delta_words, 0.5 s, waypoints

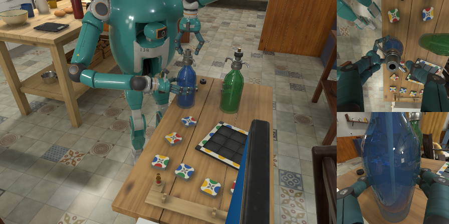R 90 599 1048, 95 18 24, 25 0 -97, 86, tips 0 -53 145, 12 50 146, -12 50 146. L 92 422 1049, 0 100 0, 95 0 -32, 55, tips 0 37 145, 12 -36 146, -12 -35 146. Base. Camera 708, 0 59 81, 100 -1 0

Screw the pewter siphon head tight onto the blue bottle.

R right 0 close 15t500531496i500476498m500474498 L down 37 ccw 6 close 7t500495500i500505500m500505500 B500500500
